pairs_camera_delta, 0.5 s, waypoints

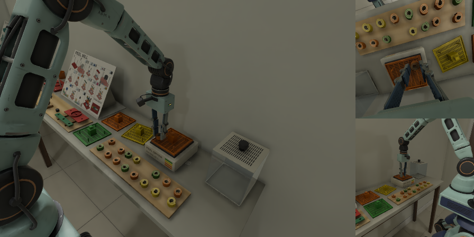R -77 58 795, -7 83 55, -78 -39 50, 30. Base. Camera 1401, 8 -84 -54

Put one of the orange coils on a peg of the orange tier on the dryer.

position x=-1 y=+13 z=+9 rotation rx=+0.0 ry=+0.0 rz=-0.1 grip=-4 | base forward=+0 left=+0 turn_left=+0.0
